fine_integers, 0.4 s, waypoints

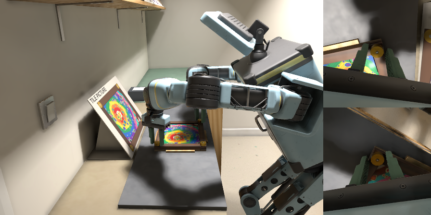R 359 -118 55, 0 -1 -100, -64 76 0, 35. L 549 133 55, 0 0 -100, 90 -43 0, 35. Base. Camera 410 1130 558, 11 -94 -33, -99 -9 -5
35890,-11767,5523,10761,-29479,81,3523,54883,13251,5512,-26582,-16727,27,3523,0,0,0

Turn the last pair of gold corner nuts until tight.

35910,-11761,5542,15195,-27488,64,3523,54903,13274,5477,-23658,-20678,-6,3523,-14,8,3
